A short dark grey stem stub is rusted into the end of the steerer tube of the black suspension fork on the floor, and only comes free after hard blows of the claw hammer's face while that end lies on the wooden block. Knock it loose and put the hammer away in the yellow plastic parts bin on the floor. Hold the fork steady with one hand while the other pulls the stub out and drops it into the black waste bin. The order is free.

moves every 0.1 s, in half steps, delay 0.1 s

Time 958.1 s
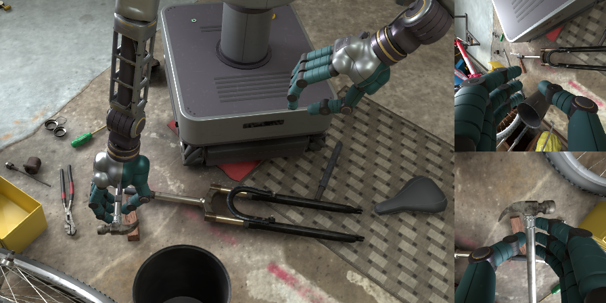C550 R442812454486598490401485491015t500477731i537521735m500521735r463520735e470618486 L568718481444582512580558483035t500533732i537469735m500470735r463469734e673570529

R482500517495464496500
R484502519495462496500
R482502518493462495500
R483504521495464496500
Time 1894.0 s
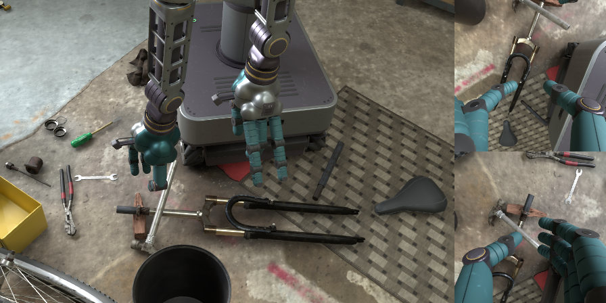C550 R465798474485599502465493593036t500467732i537531734m500531735r463531735e488601477 L534762485493600496463501593060t500546732i537336706m500457734r463336707e540565499

L556438490506500492500
L544450492505500493500
L535460493505500493500
L523474496
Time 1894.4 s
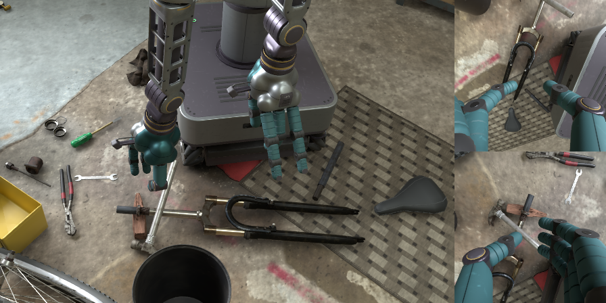C550 R465798474484599502465493593036t500467732i537531734m500531735r463531735e488601477 L544751483498600499463500593060t500546732i537336706m500457734r463336707e549553496

L512486498
hold
hold
hold
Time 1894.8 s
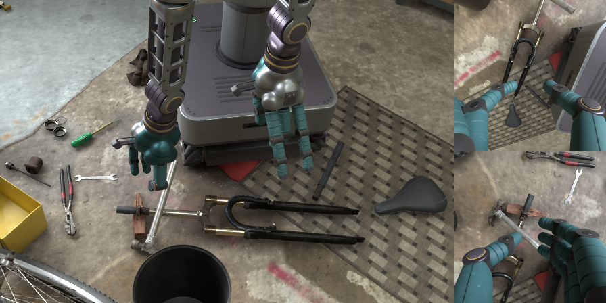C550 R465798474484599502465493593036t500467732i537531734m500531735r463531735e488601477 L546748482500600500463500593060t500546732i537336706m500457734r463336707e553550495

Rt500499500i500501500m500501500r500501500
Rt500488505i500518505m500513504r500519505
Rt500460509i500562506m500539507r500562506
Rt500435505i500601491m500560504r500601491
Rt500428497i500608471m500563498r500608470
